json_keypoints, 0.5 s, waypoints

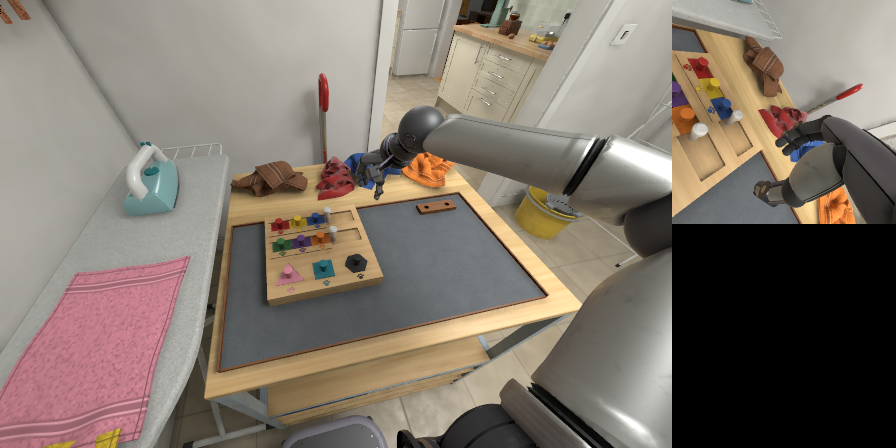R 549 -191 1046, -1 -1 -100, 96 27 -1, 43, tips 13 11 105, 20 67 105, 5 67 106, -8 33 56. Base. Head -12 47. Camera 129 -19 1402, 67 -15 -73, -21 -98 0
{"arm": {"points": [549.7, -190.0, 1165.8, 518.3, -199.4, 1046.1, 579.1, -182.4, 1045.5], "thumb": [12.6, 11.2, 104.6], "index": [19.7, 67.1, 105.5], "middle": [5.1, 66.9, 105.6], "ring": [-8.1, 33.4, 56.0]}, "base": [0.0, 0.0, 0.000], "head": [-0.216, 0.816]}

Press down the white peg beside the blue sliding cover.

{"arm": {"points": [622.4, -102.4, 1091.7, 598.8, -114.6, 971.8, 646.2, -91.5, 971.7], "thumb": [12.2, 13.6, 104.9], "index": [19.7, 64.8, 106.0], "middle": [5.1, 64.5, 105.6], "ring": [-8.1, 33.4, 55.0]}, "base": [0.0, -0.2, 0.000]}
